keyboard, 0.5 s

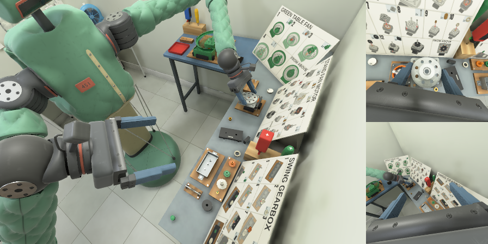R -105 299 162, 81 48 34, 39 0 -92, 110. L 198 668 566, 44 79 -43, -70 0 -72, 71. Camera 824, -15 81 56, 98 18 0

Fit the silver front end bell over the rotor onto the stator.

L> d42 r4 w62 e3 x10
